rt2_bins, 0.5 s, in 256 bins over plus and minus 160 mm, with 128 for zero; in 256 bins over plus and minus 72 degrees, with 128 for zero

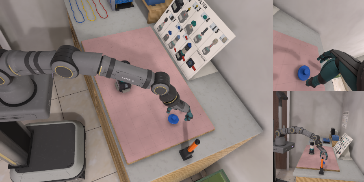R 707 -165 88, 0 0 -100, 91 -41 0, 64, tips 13 1 105, 18 77 105, 4 77 105. Camera 420 -524 856, 14 53 -84, 99 -13 9

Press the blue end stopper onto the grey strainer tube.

0 129 135 98 128 128 128 146 128 140 128 128 114 128 128 114 128
